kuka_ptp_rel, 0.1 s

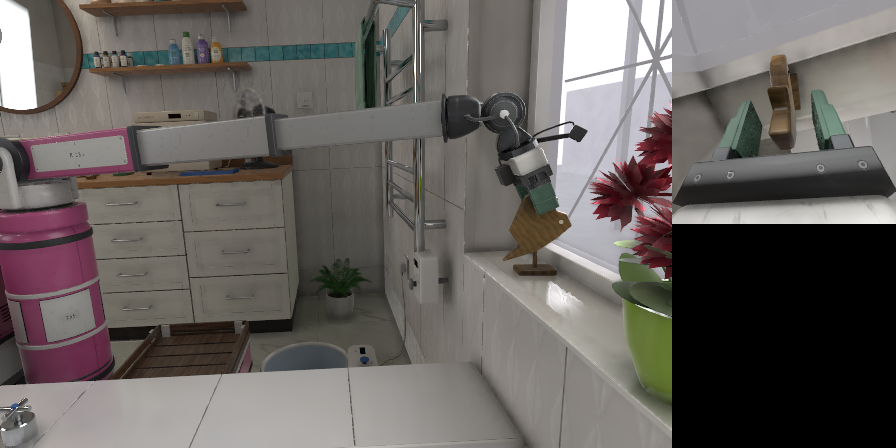R joints 18 93 326 320 5 -69 -13, 1137 -385 805, 40 -5 -92, -11 -99 0, 54. Camera 743 -1155 943, 1 98 -20, 100 -2 -4

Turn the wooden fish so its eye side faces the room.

PTP_REL {A1 0.00, A2 -0.16, A3 -0.1, A4 -0.1, A5 0.01, A6 0.16, A7 -0.01}
